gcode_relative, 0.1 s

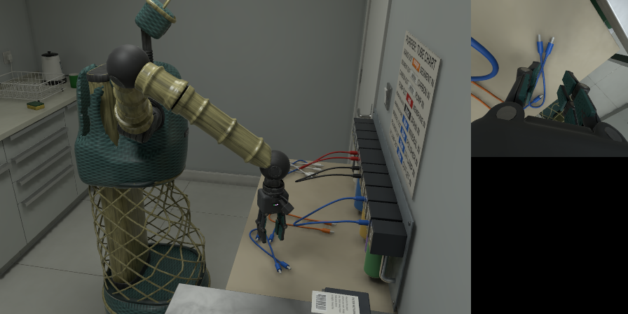R 622 -594 941, -1 2 -100, -91 -41 0, 44. Base. Camera 683 -1682 1688, -14 90 -41, 99 16 0

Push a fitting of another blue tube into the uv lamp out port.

G91 G1 X5.9 Y-0.7 Z-14.9 A-0.2 B0.0 C-0.9 S44.0
